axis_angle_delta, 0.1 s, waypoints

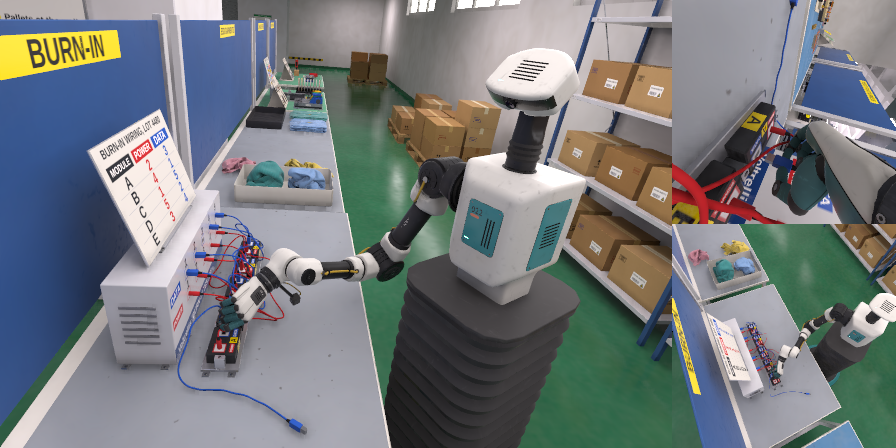R 553 -340 929, 75 -43 -49, 50 87 0, 4, tips 18 33 107, 18 58 109, 6 45 62, -10 43 55, -22 42 50. Base. Camera 782 466 1619, -51 -73 -44, -84 54 8

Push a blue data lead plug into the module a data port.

position: -0.1 -0.1 -0.9; rotation: -0.32 -0.28 0.91 5.0; gripper: 0.0; thumb: 0.1 0.9 -0.5; index: 0.2 -1.0 -0.6; middle: 0.0 0.0 0.0; ring: 0.0 0.0 0.0; little: 0.0 0.0 0.0
base: 0.0 0.0 0.0
